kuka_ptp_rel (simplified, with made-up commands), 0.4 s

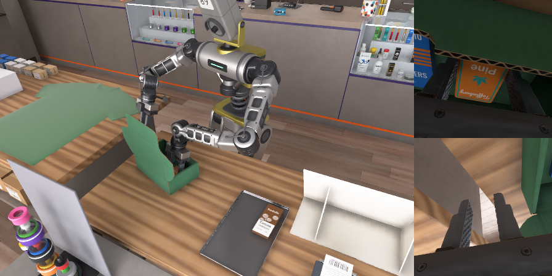R joints 42 48 -49 128 49 -100 59, 407 -196 139, 34 -1 -94, 0 100 -1, 27. L joints 57 24 -83 100 44 -84 75, 432 49 21, 26 -1 -96, 1 100 0, 57. Torso joints 441. Base. Camera 965 883 892, -53 -61 -58, -73 68 -4

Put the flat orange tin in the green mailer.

L: PTP_REL {A1 -0.02, A2 -0.02, A3 0.02, A4 -0.13, A5 0.01, A6 0.08, A7 -0.12}
L: GRIP(70.1)
